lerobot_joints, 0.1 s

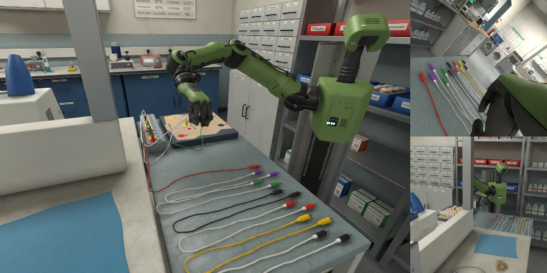R joints -23 127 66 70 84, 521 -447 148, 25 7 -97, 47 86 18, 6, tips 17 32 106, 18 62 108, 6 44 74, -10 40 66. Torso joints 467. Base. Camera 1058 -207 411, -83 -34 -45, -38 93 1
{"j1.pos": -22.5, "j2.pos": 126.7, "j3.pos": 65.7, "j4.pos": 69.9, "j5.pos": 84.2, "grip.pos": 6, "thumb_x.pos": 17.5, "thumb_y.pos": 32.1, "thumb_z.pos": 106.3, "index_x.pos": 18.2, "index_y.pos": 62.2, "index_z.pos": 107.6, "middle_x.pos": 5.8, "middle_y.pos": 43.9, "middle_z.pos": 73.9, "ring_x.pos": -9.7, "ring_y.pos": 40.3, "ring_z.pos": 66.4, "t1.pos": 466.7, "forward.pos": 0.0, "left.pos": 0.0, "turn_left.pos": 0.0}

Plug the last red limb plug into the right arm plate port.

{"j1.pos": -22.5, "j2.pos": 130.6, "j3.pos": 70.5, "j4.pos": 65.2, "j5.pos": 92.8, "grip.pos": 6, "thumb_x.pos": 17.4, "thumb_y.pos": 32.2, "thumb_z.pos": 106.3, "index_x.pos": 18.0, "index_y.pos": 62.1, "index_z.pos": 107.6, "middle_x.pos": 5.7, "middle_y.pos": 44.2, "middle_z.pos": 74.0, "ring_x.pos": -9.8, "ring_y.pos": 40.0, "ring_z.pos": 66.4, "t1.pos": 466.6, "forward.pos": 0.0, "left.pos": 0.0, "turn_left.pos": 0.0}
